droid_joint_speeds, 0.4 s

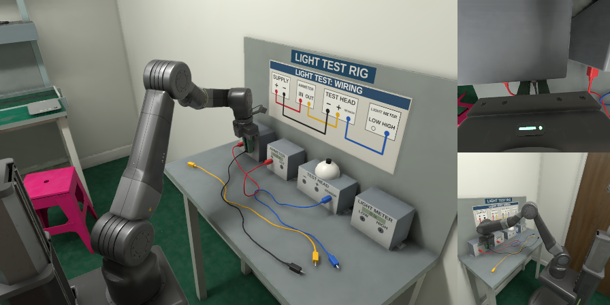R joints -34 45 63 -5 65 32, 621 285 917, 15 0 -99, 7 -100 1, 14. Torso joints 376. Base. Camera 16 -673 1537, 41 77 -49, 87 -49 -4

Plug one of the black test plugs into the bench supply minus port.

[0.00, 0.01, -0.03, 0.06, 0.13, -0.02, 1.00, 0.000, 0.000, 0.000, 0.000]
